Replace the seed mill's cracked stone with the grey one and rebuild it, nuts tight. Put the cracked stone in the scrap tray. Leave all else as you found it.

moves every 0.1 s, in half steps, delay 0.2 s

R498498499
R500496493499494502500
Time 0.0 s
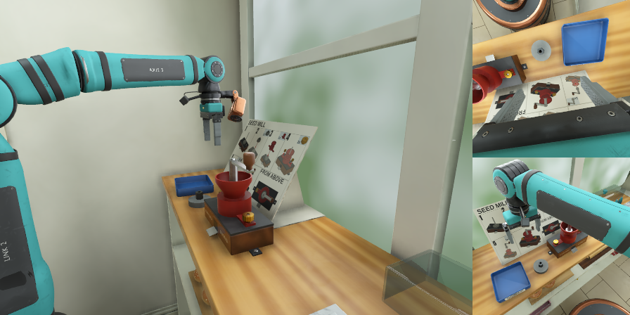C513 R480531456500600500463500593110

R502492485498486503460
R507488465495470509460
R510486443492450514460
R516486417486426520476
R523484393479404525500
R529484375472390525500
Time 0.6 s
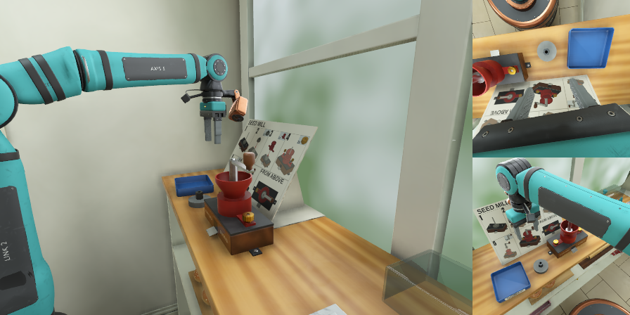C513 R481529450495600496446501584055

R534484367465382521500
R538488360461380515500
R543496354458380508500
R547512356460388502500
R547530368464404498500
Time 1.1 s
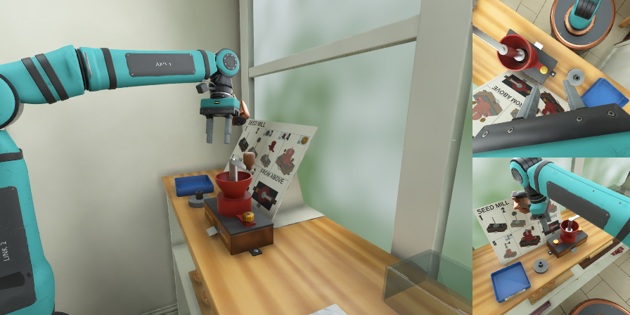C513 R488527424495595469402501520046

R541548390474428497500
R533562415483456497500
R523564441490478497500
R515552462
R506536478
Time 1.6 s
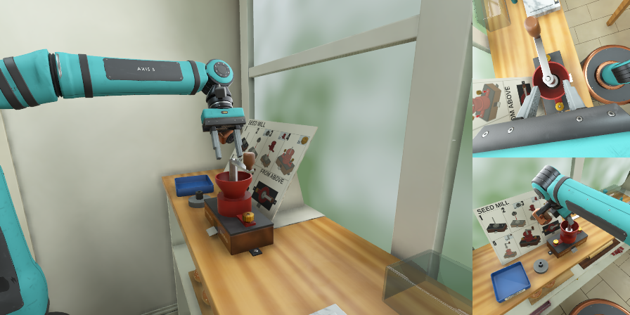C513 R497536401517587454406499465046

hold
hold
hold
hold
hold
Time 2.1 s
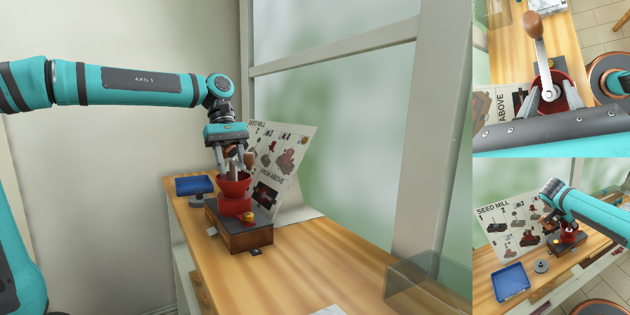C513 R498542397519587454407500463046

hold
R498496499
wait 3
R498498499500500500485
R500498500500498500464
hold
hold
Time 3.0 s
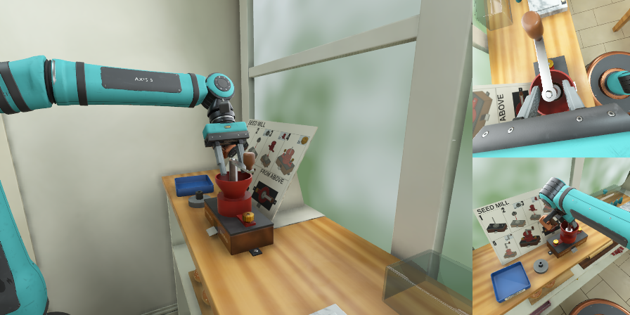C513 R498542397519587454407500462023

hold
hold
R498484499
R498466499
R498432499
R498402499
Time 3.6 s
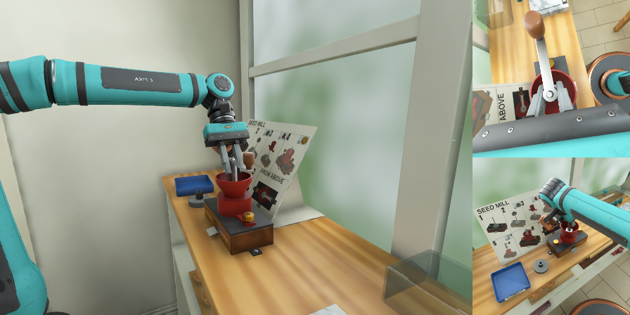C513 R499541397519587454408500462022

R498378499
R498370499500502500500
R496376495502506501500
R497390489502512501500
R498420476508532502500
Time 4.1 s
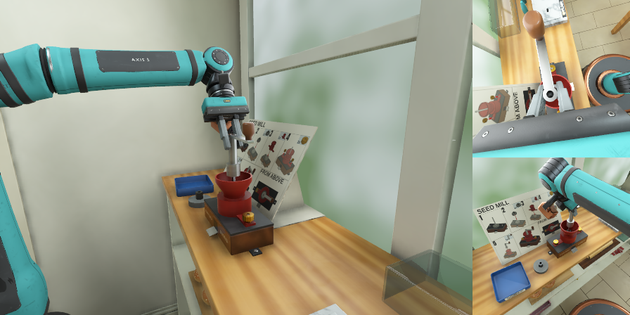C513 R499520397519587455407500462022

R497452461517556503500
R500494444526586503500
R503528432532608500500
R506556422535622495500
R508574419537628489500
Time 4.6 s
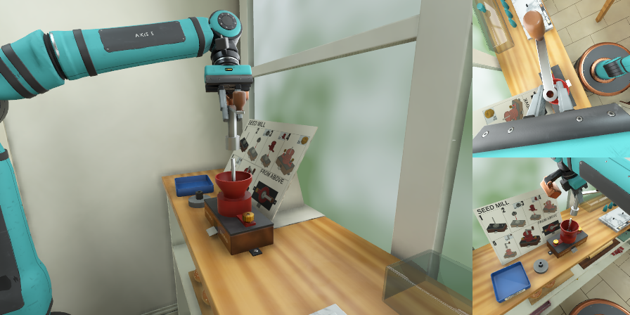C513 R499509391502592461400501497022

R511586418534630481500
R515592418529630473500
R518598418524632467500
R520602414518632464500
R522604411510632462500
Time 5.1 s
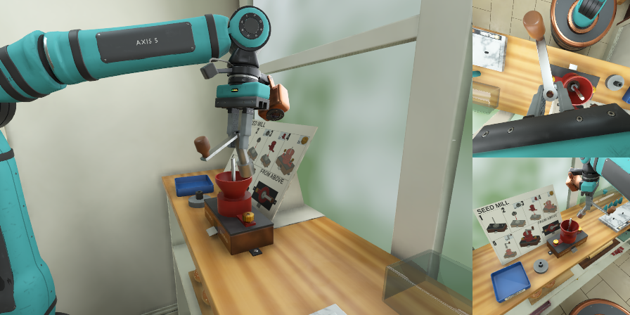C513 R502526374491599493438500578022

R523604409503630460500
R521602413494620462500
R517594420490608466500
R513584434488588472500
R509572449489566480500
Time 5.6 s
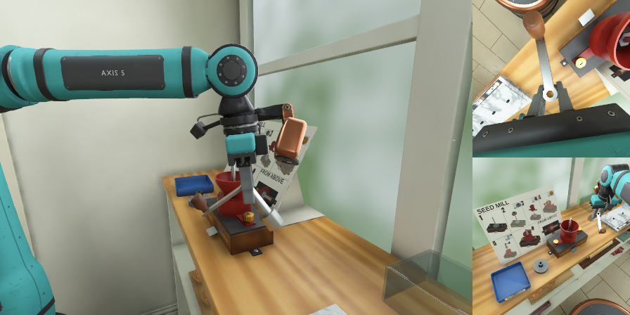C513 R507548356515599496526500597022

R503556467491542488500
R500540484494522494500
R499520495
hold
hold
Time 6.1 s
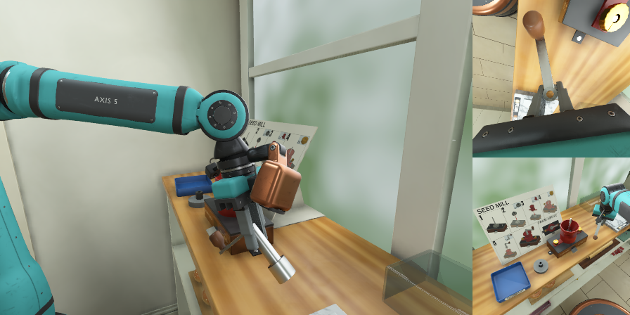C513 R508562347522596483561500579022

R497496501
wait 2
R497508501
R497520501
R497528501
R497524501
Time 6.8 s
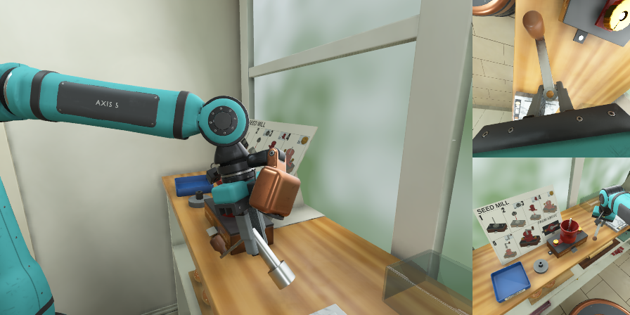C513 R508564347522596483561500579022

R498514499
hold
R497500501
hold
hold
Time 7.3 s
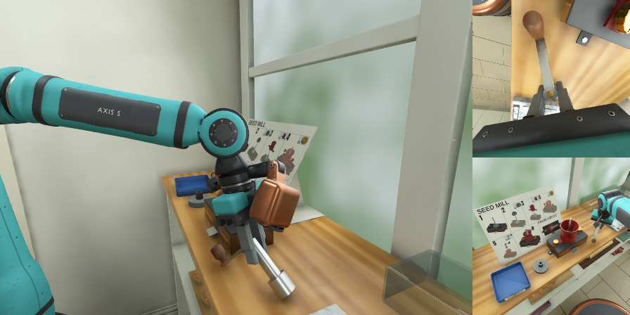C513 R508568347523596483561500579022

R498496499
hold
hold
hold
R497496501
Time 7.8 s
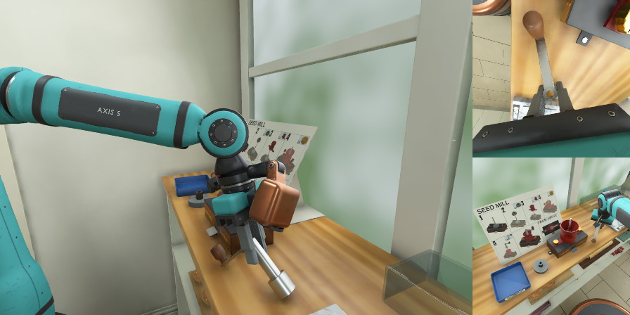C513 R509568347522596483561500579022

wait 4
R498498499500500500524
hold
hold
hold
R496492502
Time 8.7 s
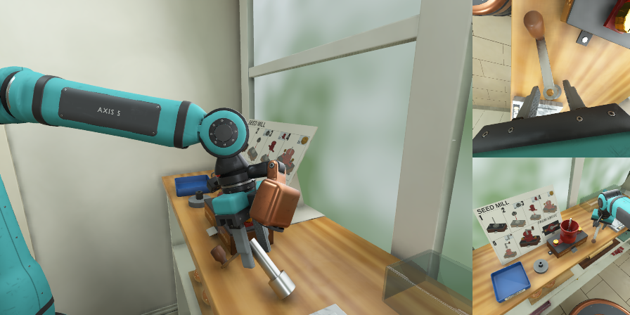C513 R509568347522596483561500579046

R493482505
R488458509500502500500
R483428518500508500500
R478400529502526504494
R479380544506556506500
R482374554511584509500
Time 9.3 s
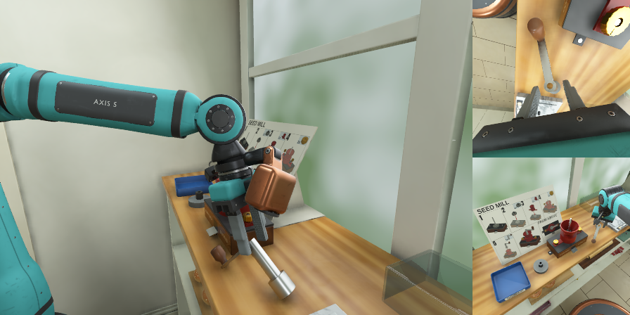C513 R506558349521596482565500576040

R488376565516608509500
R493386568518620508500
R496396570519626507500
R498414571520626502500
R501432570519628499500
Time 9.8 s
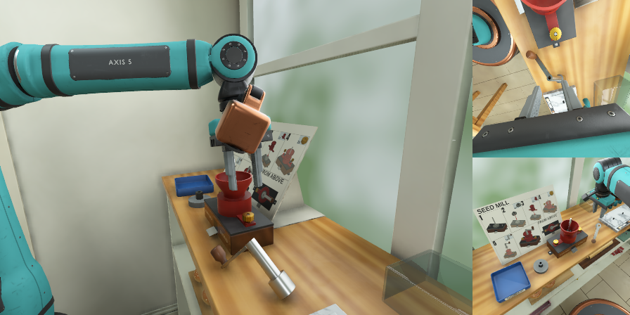C513 R504534362503599484599499514040

R503464567518622497500
R505500563516612496500
R507546552515594495500
R504590544511578493500
R504622533508558493500
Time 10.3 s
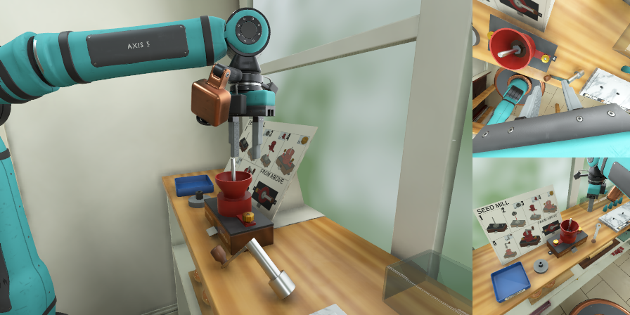C513 R505528375498600496577499436040

R501638522505540496500
R500632512504524498500
R499618506
R498590503
R497564501
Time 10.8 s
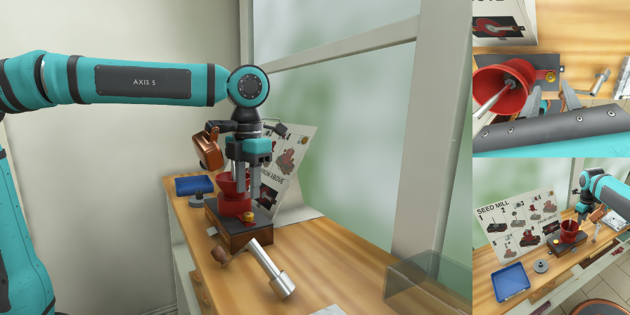C513 R506554380500600500555500417040

R497536501
R497518501
hold
hold
hold
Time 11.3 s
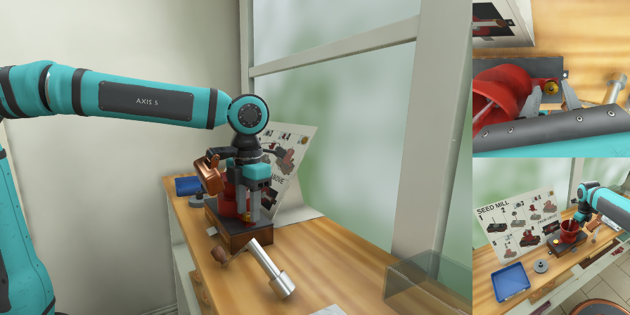C513 R506563380500600500555500416040

hold
R498496499500500500475
R498496499500496500500
R498498499500466500500
R498498499500430500500
R498498499500394500500
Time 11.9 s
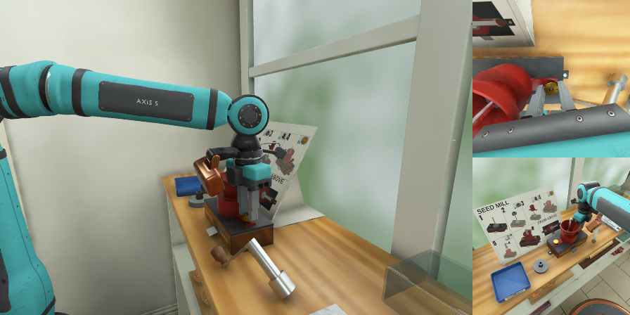C513 R506563380500600500559500419026

R498498499500372500500
R498498499501362498500
R498498499501358498500
R498498499501356498500
R498498499498354499500
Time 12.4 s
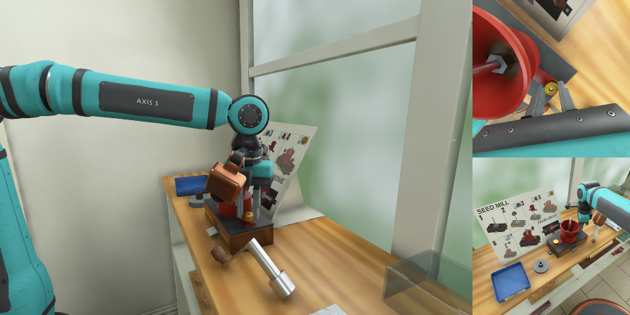C513 R506563380500600501600500492026

R498498499499354497500
R498498499499356497500
R498498499501356498500
R498498499501356498500
R498498499501354498500
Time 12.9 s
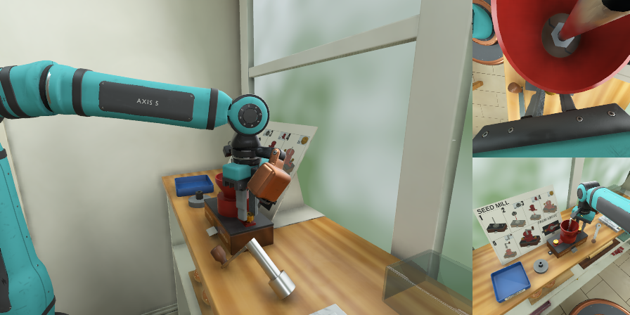C513 R506563380500600500557500582026

R498498499501354498500
R498498499501354498500
R498498499501358498500
R498498499502368501500
R498498499502390501500
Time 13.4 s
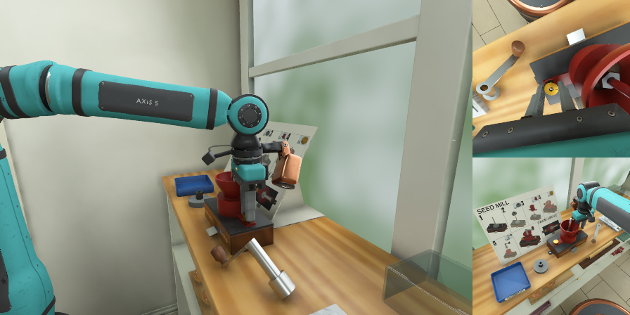C513 R506563380500600500457500590026

R498498499502456501500
R498498499502528501510
R498498499500590500509
R498498499500624500500
R497498501500638500500
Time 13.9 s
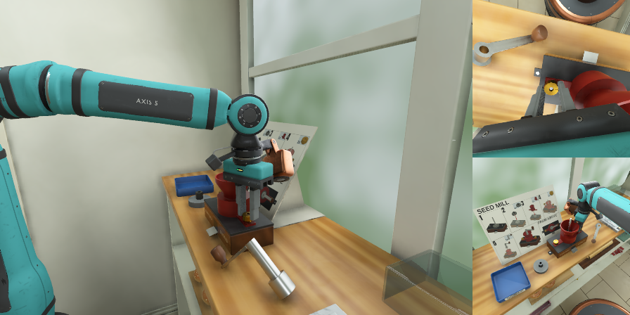C513 R506563380500600500439500579035

R497498501500644500500
R497498501500644500500
R497498501500644500500
R497498501500644500500
R497496501500644500500
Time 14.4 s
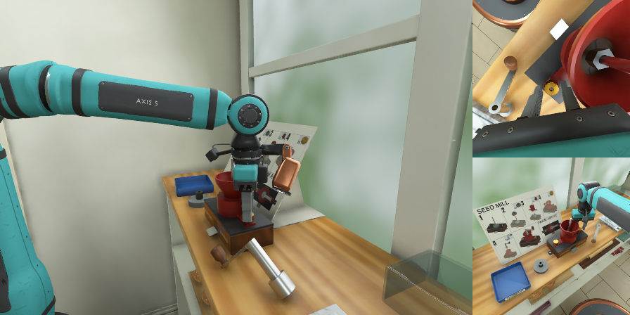C513 R506563380500600500535500594035

R500496500500646500500
R500498500499646502500
R498498499499646502500
R498498499499644502500
R497498501500644500500
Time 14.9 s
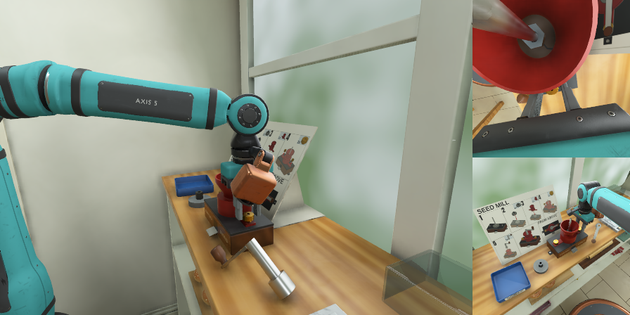C513 R506563380500600500599500517035

R497498501500642500500
R497498501500634500500
R498498499500610500500
R498498499500544500500
R498498499500472500480
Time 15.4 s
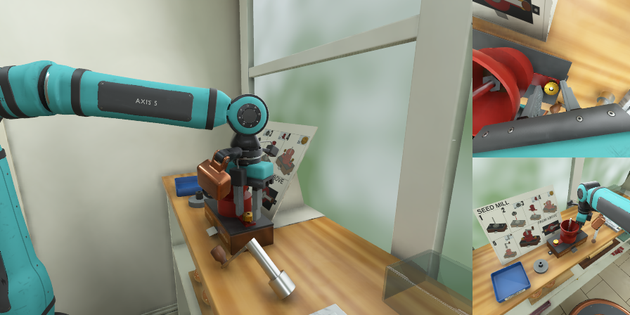C513 R506563380500600500569500428035

R497498501500410500500
R497498501500376500500
R497498501500360500500
R497498501500356500500
R497498501500356500500
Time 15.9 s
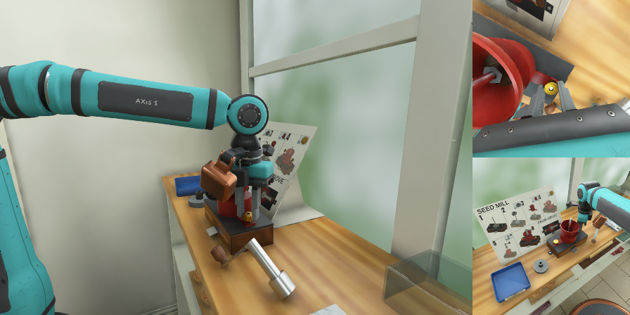C513 R506563380500600500596500472026

R497498501500356500500
R497498501500356500500
R497498501500354500500
R497498501500354500500
R497498501500354500500
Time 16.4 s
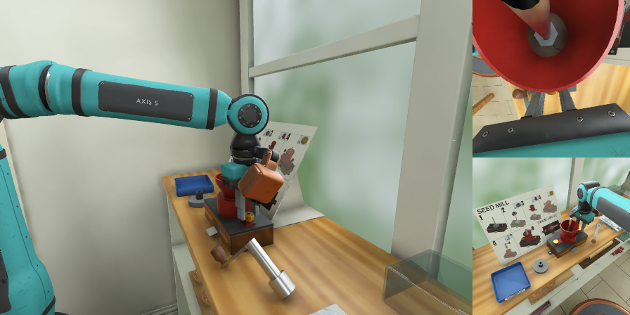C513 R506563380500600500573500569026

R497498501500356500500
R497498501500356500500
R497498501500356500500
R497498501500356500500
R498498499500366500500
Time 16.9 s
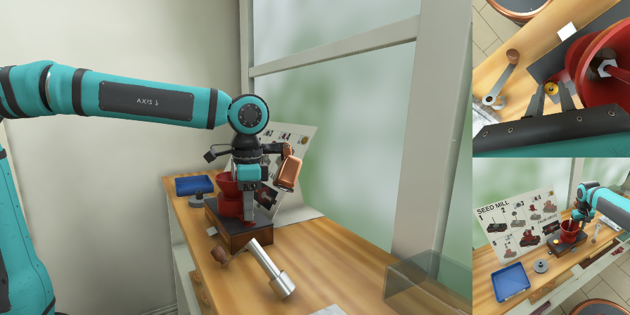C513 R506563380500600500477500597026

R498498499500390500500
R498498499500456500500
R498498499500528500510
R498498499500590500509
R498498499500624500500
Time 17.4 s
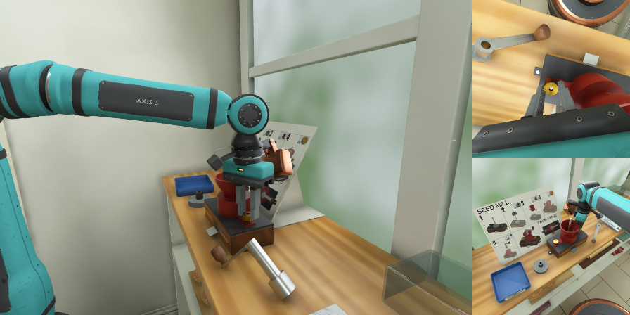C513 R506563380500600500428500569026

R497498501500638500500
R497496501500642500500
R497496501500644500500
R498498499500646500500
R498498499500646500500
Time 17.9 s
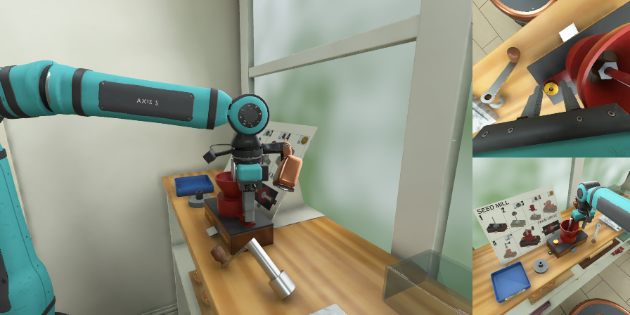C513 R506563380500600500514500599035

R498498499500644500500
R497498501500644500500
R497498501499644502500
R497498501499646502500
R498498499499646502500
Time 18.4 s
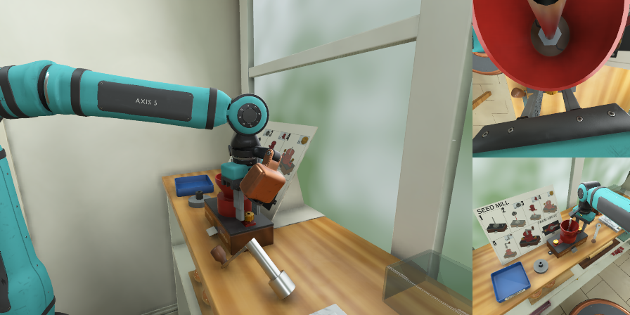C513 R506563380500600501593499538035

R498498499500644500500
R498498499500642500500
R497498501500632500500
R497498501499616502500
R497498501500580500500
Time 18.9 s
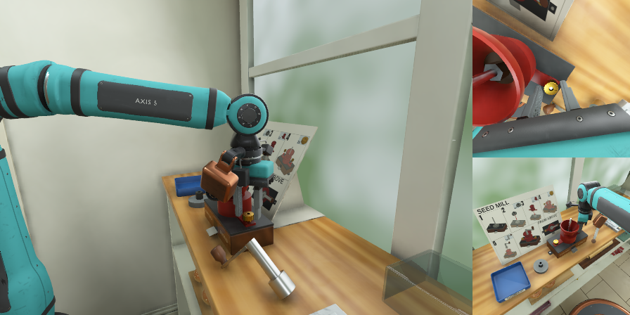C513 R506563380500600500580500440035

hold
hold
hold
hold
hold
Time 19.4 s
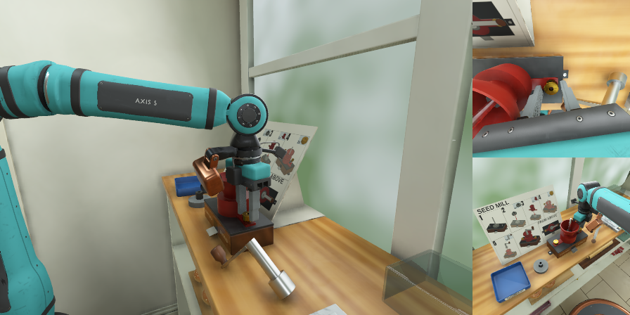C513 R506563380500600500555500416035

R500498500500466500479
R500496500500428500500
R498496499500392500500
R498496499500372500500
R498496499500360500500
R497496501500356500500
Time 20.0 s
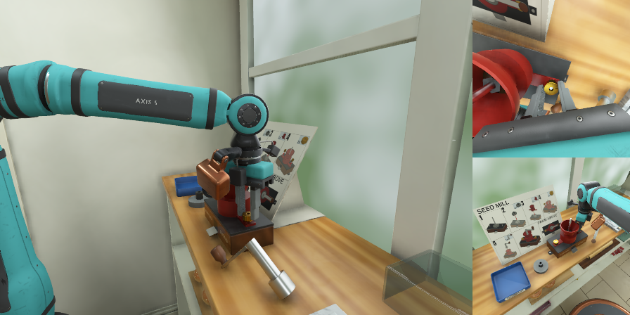C513 R506563380500600500588500453027

R497496501500354500500
R497496501500356500500
R497496501500356500500
R497498501500356500500
R497498501500354500500
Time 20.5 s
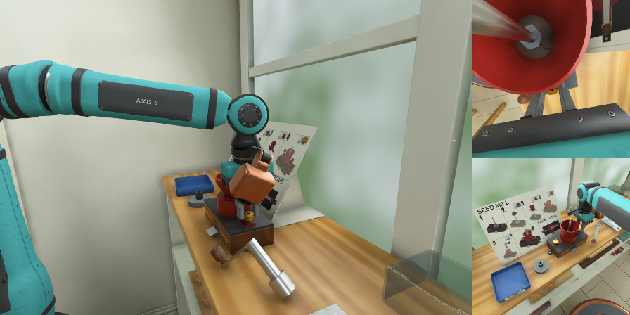C513 R506563380500600500585500552027

R497498501500354500500
R497498501500354500500
R497498501500356500500
R497496501500356500500
R498496499500358500500
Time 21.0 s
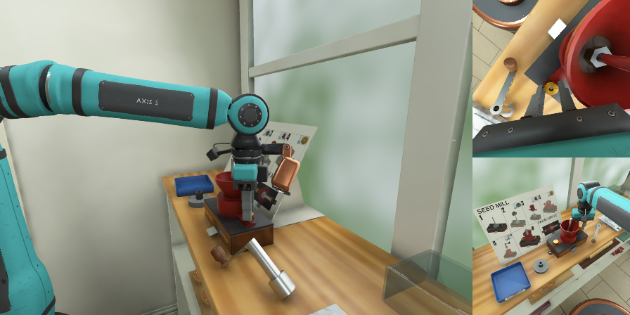C513 R506563380500600500498500600027

R498498499500366500500
R498498499500388500500
R498498499500456500500
R498498499500528500510
R498498499500590500508
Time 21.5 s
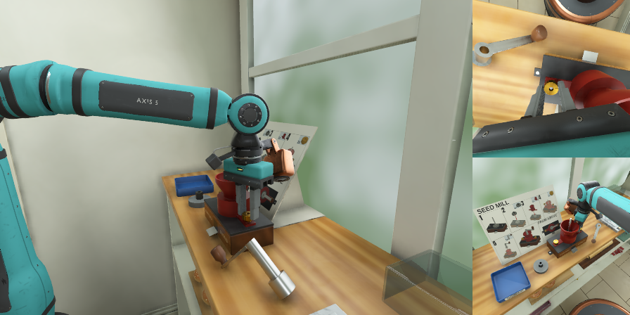C513 R506563380500600500424500565027

R497498501500624500500
R497498501500638500500
R497498501500644500500
R498496499500644500500
R498496499500646500500
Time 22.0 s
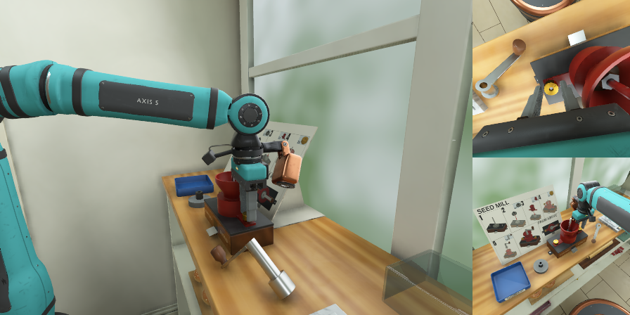C513 R506563380500600500494500600035

R498498499498644499500
R497498501498644499500
R497498501500644500500
R497498501500646500500
R498498499500646500500
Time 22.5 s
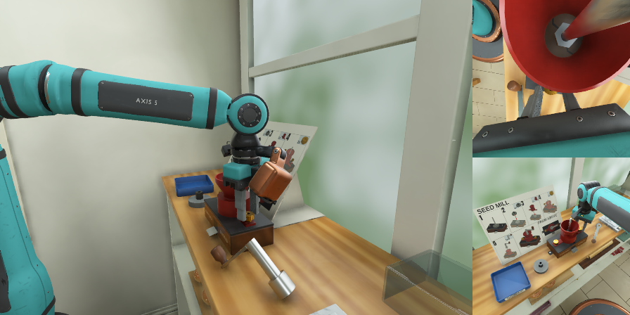C513 R506563380500600500583500556035

R498498499499644502500
R497498501499644502500
R499498502500642500500
R499498502500634500500
R498498499500612500500
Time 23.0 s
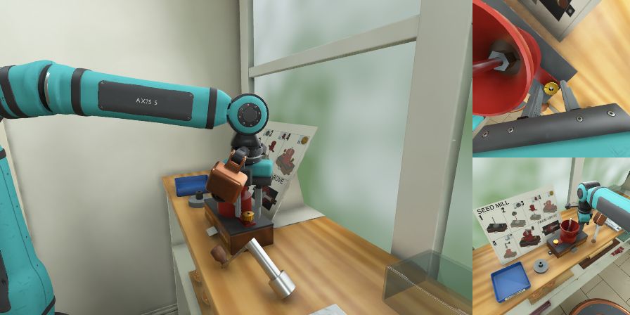C513 R506563380500600500590500457035

R498498499502544501500
R498498499502472501480
R498496499500410500500
R497496501500376500500
R498496499500360500500
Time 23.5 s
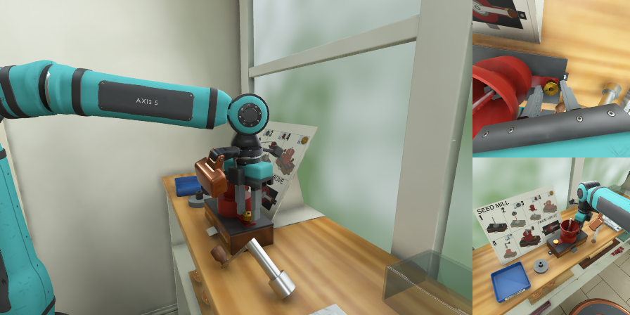C513 R506563380500600500578500437027

R498496499501356498500
R498496499501356498500
R498496499501356498500
R498496499499356497500
R498496499501354498500
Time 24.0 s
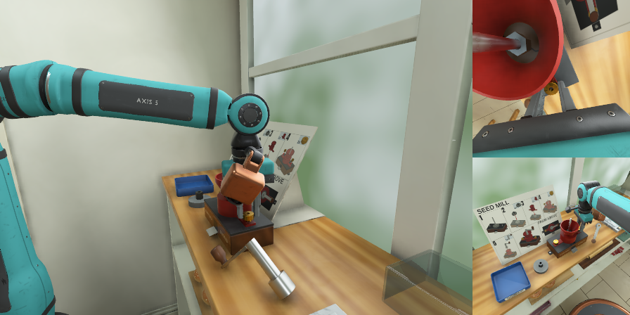C513 R506563380499600500594500533027

R498498499501354498500
R498498499501354498500
R498498499501356498500
R498498499501356498500
R498498499501356498500
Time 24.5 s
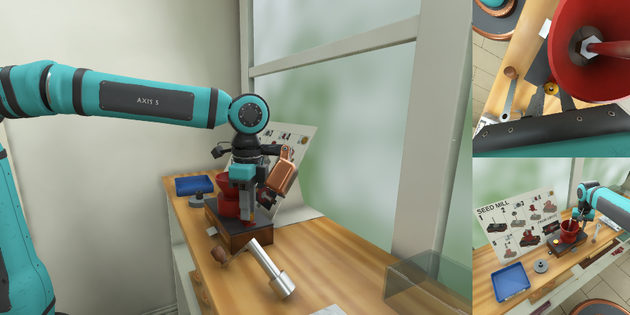C513 R506563380499600500518500598027

R498498499503356499500
R498498499503366499500
R498498499502388501500
R498498499502456501500
R498498499502528501510
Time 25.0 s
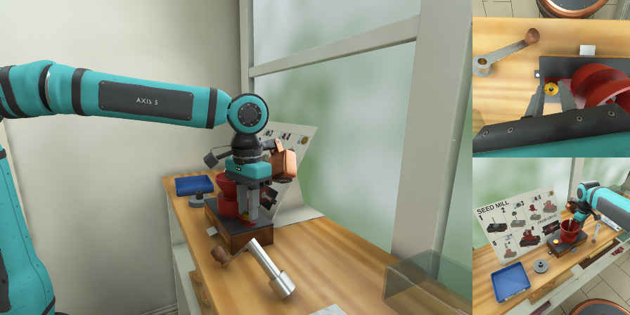C513 R506562380500600500429500570027

R498498499502590501508
R497498501500624500500
R497498501500640500500
R497498501500644500500
R497498501500644500500
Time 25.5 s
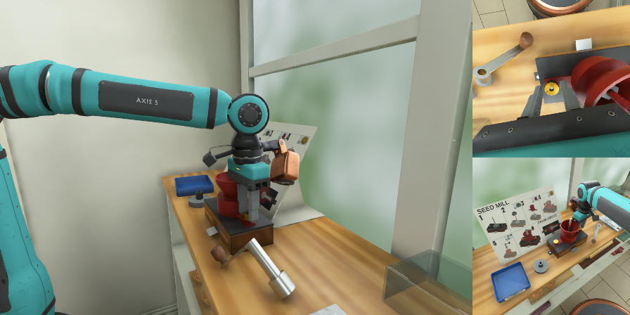C513 R506563380500600500473500596035

R497498501500644500500
R497498501500646500500
R498496499499646502500
R498496499499646502500
R498498499499644502500
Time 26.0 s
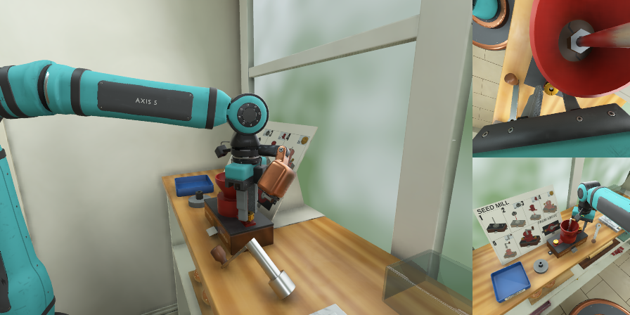C513 R506562380500600501570499572035

R497498501500644500500
R497498501500644500500
R499498502500644500500
R500498500499642502500
R498498499499634502500
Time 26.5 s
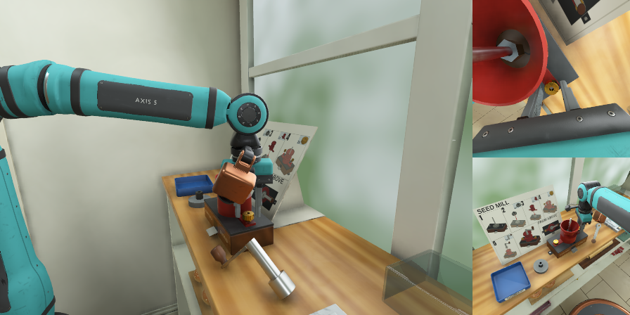C513 R506562380500600500597500476035

R498498499500616500500
R497498501500580500500
hold
hold
R498498499
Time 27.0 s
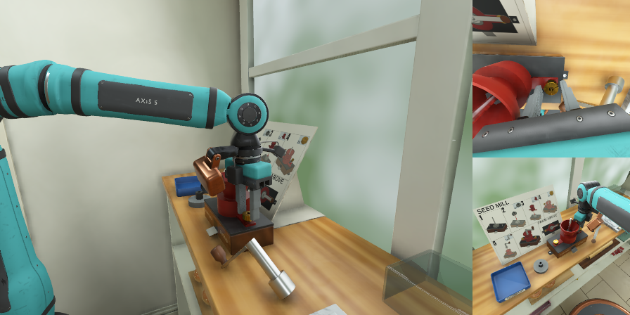C513 R506562380500600500556500417035

hold
hold
R498498499500466500480
R497498501500428500500
R497498501500392500500
R498498499500372500500
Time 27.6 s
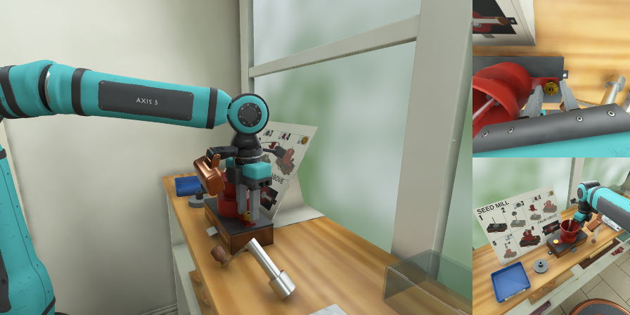C513 R506562380500600500567500426027

R498498499500362500500
R498498499500356500500
R497498501500354500500
R497498501500354500500
R497498501500356500500
